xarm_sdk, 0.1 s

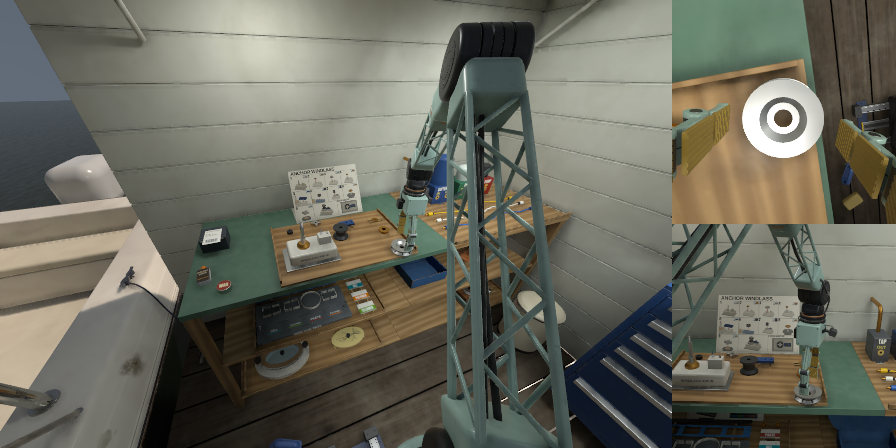R 757 -401 80, 0 0 -100, -95 31 0, 124. Base. Camera 64 181 722, 79 -27 -55, -33 -94 0
arm.set_servo_cartesian([757.3, -401.4, 80.3, -180.0, 0.2, -108.2])
arm.set_gripper_position(599)
base.move(0.0, 0.0, 0.0)

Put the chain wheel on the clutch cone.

arm.set_servo_cartesian([758.7, -400.4, 67.7, -180.0, -0.1, -108.2])
base.move(-0.1, 0.0, 0.0)
